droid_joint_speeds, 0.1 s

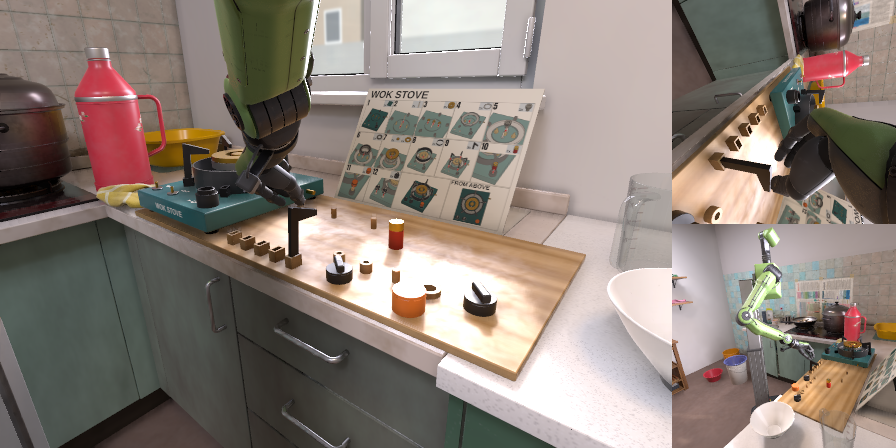R joints -46 30 107 -5 -32, 267 -312 927, 52 -45 -73, 65 76 0, 19, tips 15 30 124, 24 64 126, 6 63 125, -10 40 66. Torso joints 931. Base. Camera -310 -363 1097, 94 -3 -35, -4 -100 -2

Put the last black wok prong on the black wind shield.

[0.07, -0.03, -0.14, 0.05, 0.02, 0.80, 0.000, 0.000, 0.000, 0.000, 0.000, 0.000, 0.000, 0.000, 0.000, 0.000, 0.000, 0.000, 0.000, 0.000, 0.000, 0.00]
